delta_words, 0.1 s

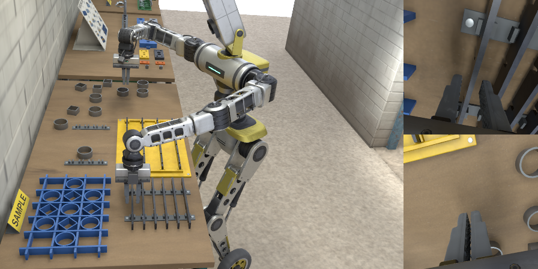R -260 823 1810, 0 100 0, -99 0 -14, 4. L -139 945 1148, 3 98 -18, 99 0 14, 24. Base. Camera 975, 5 51 86, 100 -10 0

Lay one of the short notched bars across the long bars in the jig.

R right 0 open 3 L down 9 tipaway 0
